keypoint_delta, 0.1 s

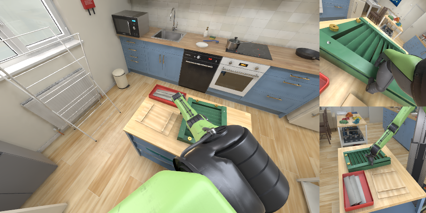R 223 756 492, -3 100 1, 94 3 -34, 22, tips 17 21 106, 17 71 108, 6 46 63, -10 43 56. Base. Head -35 52. Camera 802, 0 79 62, 100 0 0

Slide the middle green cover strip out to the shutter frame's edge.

R500503500514501495486500505t500505498i501494498m500499501r500500500 B500500500 E500500
